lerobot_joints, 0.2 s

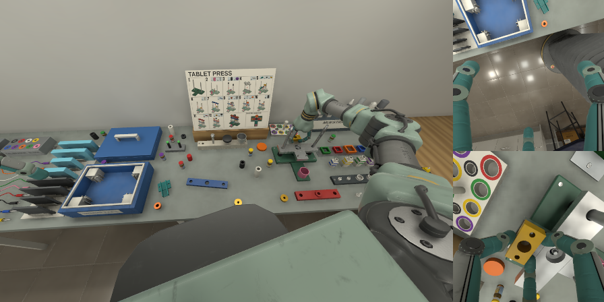R joints 66 60 -78 61 -122 88 -11, 515 -552 90, 4 -1 -100, -97 25 -4, 37, tips 0 -28 147, 21 15 145, -21 15 145. L joints 132 67 -96 122 -111 138 -83, 328 329 451, 0 0 -100, 0 -100 0, 142, tips 0 82 147, 71 -41 147, -71 -41 147. Torso joints 472. Base. Camera 98 -25 682, 59 -20 -78, -31 -95 0
{"right_j1.pos": 65.9, "right_j2.pos": 60.1, "right_j3.pos": -78.2, "right_j4.pos": 60.7, "right_j5.pos": -122.3, "right_j6.pos": 87.5, "right_j7.pos": -10.9, "right_grip.pos": 26, "right_thumb_x.pos": 0.0, "right_thumb_y.pos": -28.4, "right_thumb_z.pos": 146.9, "right_index_x.pos": 20.6, "right_index_y.pos": 15.0, "right_index_z.pos": 144.9, "right_middle_x.pos": -20.7, "right_middle_y.pos": 14.9, "right_middle_z.pos": 144.9, "left_j1.pos": 131.5, "left_j2.pos": 66.8, "left_j3.pos": -96.0, "left_j4.pos": 122.2, "left_j5.pos": -110.7, "left_j6.pos": 137.9, "left_j7.pos": -82.7, "left_grip.pos": 100, "left_thumb_x.pos": 0.0, "left_thumb_y.pos": 82.0, "left_thumb_z.pos": 146.6, "left_index_x.pos": 71.1, "left_index_y.pos": -41.1, "left_index_z.pos": 146.5, "left_middle_x.pos": -71.1, "left_middle_y.pos": -41.0, "left_middle_z.pos": 146.5, "t1.pos": 471.9, "forward.pos": 0.0, "left.pos": 0.0, "turn_left.pos": 0.0}

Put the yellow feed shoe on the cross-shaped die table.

{"right_j1.pos": 65.9, "right_j2.pos": 60.2, "right_j3.pos": -78.2, "right_j4.pos": 60.8, "right_j5.pos": -122.3, "right_j6.pos": 87.6, "right_j7.pos": -10.9, "right_grip.pos": 27, "right_thumb_x.pos": 0.0, "right_thumb_y.pos": -30.3, "right_thumb_z.pos": 146.8, "right_index_x.pos": 22.1, "right_index_y.pos": 15.5, "right_index_z.pos": 144.9, "right_middle_x.pos": -22.2, "right_middle_y.pos": 15.4, "right_middle_z.pos": 144.9, "left_j1.pos": 131.5, "left_j2.pos": 66.8, "left_j3.pos": -96.0, "left_j4.pos": 122.2, "left_j5.pos": -110.7, "left_j6.pos": 137.9, "left_j7.pos": -82.7, "left_grip.pos": 100, "left_thumb_x.pos": 0.0, "left_thumb_y.pos": 82.0, "left_thumb_z.pos": 146.6, "left_index_x.pos": 71.1, "left_index_y.pos": -41.1, "left_index_z.pos": 146.5, "left_middle_x.pos": -71.1, "left_middle_y.pos": -41.0, "left_middle_z.pos": 146.5, "t1.pos": 471.9, "forward.pos": 0.0, "left.pos": 0.1, "turn_left.pos": 0.0}
